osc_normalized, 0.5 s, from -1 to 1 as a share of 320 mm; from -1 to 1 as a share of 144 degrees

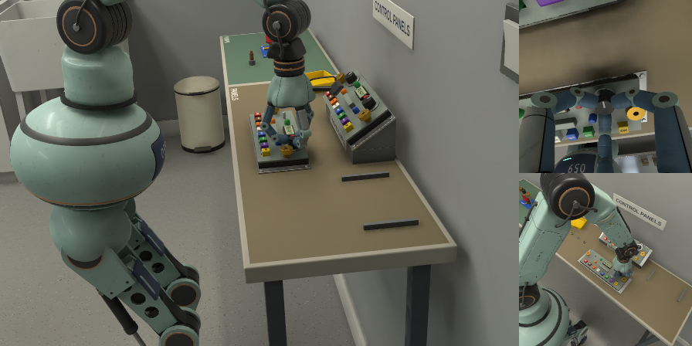R 362 -173 31, 0 0 -100, -66 -75 0, 18, tips 0 -18 132, 15 8 131, -14 7 132. Base. Camera 231 -1361 542, 4 90 -43, 99 -8 -7

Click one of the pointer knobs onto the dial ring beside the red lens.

[0.000, 0.001, -0.039, 0.000, 0.000, 0.000, 0.96, 0.000, 0.010, -0.013, -0.014, -0.002, -0.018, 0.015, -0.005, -0.024, 0.000, 0.000, 0.000]
